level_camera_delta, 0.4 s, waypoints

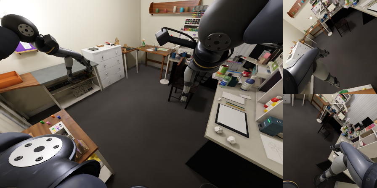R 163 203 271, 0 100 0, 48 0 88, 96, tips 15 -12 123, 21 106 124, 4 106 125, -13 107 122, -28 104 102. L -307 227 438, 0 100 0, -48 0 -88, 96, tips 15 12 123, 21 -106 124, 4 -106 125, -13 -107 122, -28 -104 102. Base. Camera 740, 0 64 77, 100 0 0

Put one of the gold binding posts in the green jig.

R502500501500500500500 L502500502500500500500 B520499439
